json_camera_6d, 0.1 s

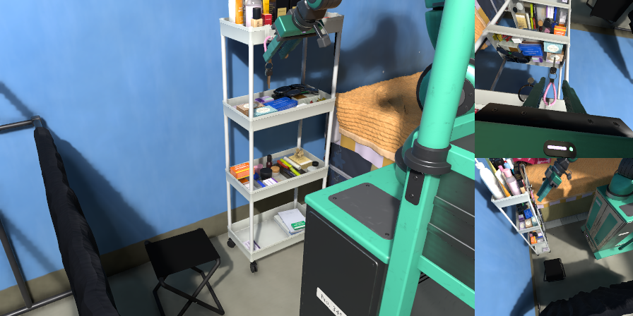R 111 -305 1193, -34 31 89, -87 25 -42, 44. Camera 1201, -2 -88 -48
{"arm": {"position": [0.111, -0.305, 1.193], "rotation": [0.349, 0.919, -0.183, -0.872, 0.248, -0.421], "gripper": 0.044}}

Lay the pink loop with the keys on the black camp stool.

{"arm": {"position": [0.107, -0.299, 1.212], "rotation": [0.346, 0.922, -0.177, -0.872, 0.246, -0.422], "gripper": 0.044}}
